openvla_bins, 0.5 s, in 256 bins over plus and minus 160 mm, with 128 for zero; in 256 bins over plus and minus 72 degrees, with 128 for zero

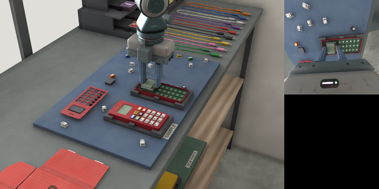R 22 -38 946, 0 82 57, 89 26 -37, 33. Camera 556, 0 -82 -57

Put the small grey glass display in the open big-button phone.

129 131 130 128 128 128 68
